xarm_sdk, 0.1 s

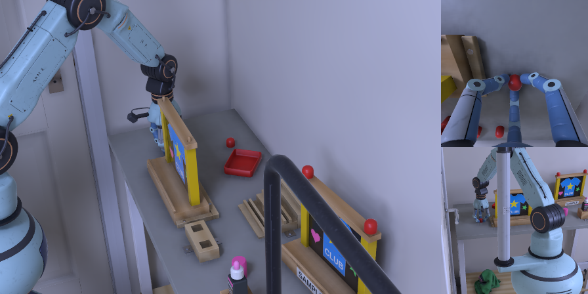R 431 251 18, 0 1 -100, 49 87 1, 22, tips 0 -19 147, 17 10 147, -16 9 147. Base. Camera 58 -1476 1100, 25 81 -53, 95 -32 -5
arm.set_servo_cartesian([431.4, 250.6, 18.2, 179.4, -0.1, 150.6])
arm.set_gripper_position(131)
arm.move_thumb(0.0, -18.5, 146.9)
arm.move_index(17.1, 10.3, 146.9)
arm.move_middle(-15.9, 9.2, 147.2)
base.move(0.0, 0.0, 0.0)

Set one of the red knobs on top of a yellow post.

arm.set_servo_cartesian([431.4, 250.6, 19.1, 179.4, -0.2, 150.6])
arm.set_gripper_position(36)
arm.move_thumb(0.0, -12.6, 143.9)
arm.move_index(8.7, 4.9, 142.4)
arm.move_middle(-7.4, 4.8, 142.7)
base.move(0.1, 0.0, 0.0)
